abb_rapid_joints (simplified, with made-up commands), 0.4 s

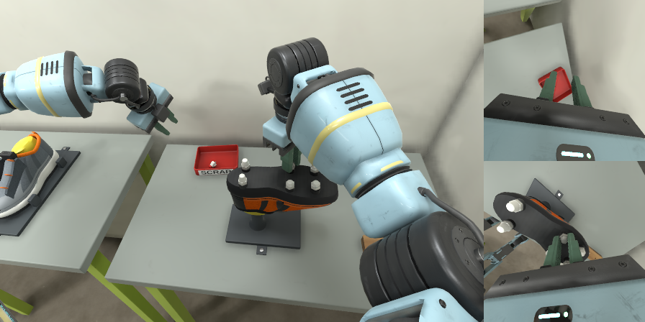R joints 84 6 -63 71 62 -105 158, 531 -21 215, 0 0 -100, 98 -20 0, 15. L joints 82 59 -80 101 -124 69 136, 544 360 154, 42 9 -91, 91 -3 41, 30. Torso joints 492. Base. Camera 169 -192 638, 54 44 -72, 56 -82 -9
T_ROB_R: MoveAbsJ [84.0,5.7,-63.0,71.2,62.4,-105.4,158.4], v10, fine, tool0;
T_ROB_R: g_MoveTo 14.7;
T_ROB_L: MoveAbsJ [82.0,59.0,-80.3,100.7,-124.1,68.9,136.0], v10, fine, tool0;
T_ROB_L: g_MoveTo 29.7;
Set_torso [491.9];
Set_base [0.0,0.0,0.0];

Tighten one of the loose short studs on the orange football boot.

T_ROB_R: MoveAbsJ [83.5,5.4,-62.1,71.3,61.4,-106.0,164.6], v10, fine, tool0;
T_ROB_R: g_MoveTo 7.8;
T_ROB_L: MoveAbsJ [81.9,59.0,-80.4,100.7,-124.1,68.9,136.0], v10, fine, tool0;
